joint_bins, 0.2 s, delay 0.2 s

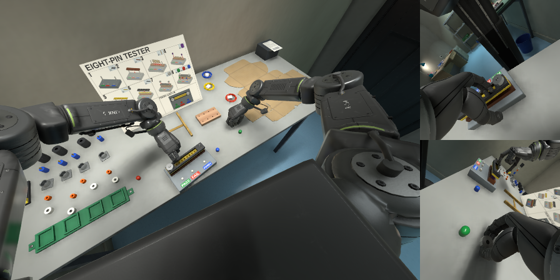R joints 69 54 -108 65 140 -53 -103, 490 -329 814, 0 0 -100, 8 100 0, 23, tips 12 19 105, 20 55 106, 5 55 106, -8 34 55, -18 33 50. L joints 88 11 -123 77 -42 67 66, 413 9 885, -1 -1 -100, 93 37 -1, 42, tips 13 -12 105, 20 -67 105, 5 -66 105, -8 -34 55, -18 -33 50. Torso joints 781. Base. Camera 114 -29 1435, 47 -21 -86, -40 -92 0

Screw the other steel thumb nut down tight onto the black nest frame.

131 131 127 133 126 128 132 17 128 133 126 128 125 127 128 125 126 128 128 127 128 128 127 128 128 128 128 128 128 128 138 128 128 128 128 129 128 128 128 128 128 128 128 128 128 128 128 128 128 128
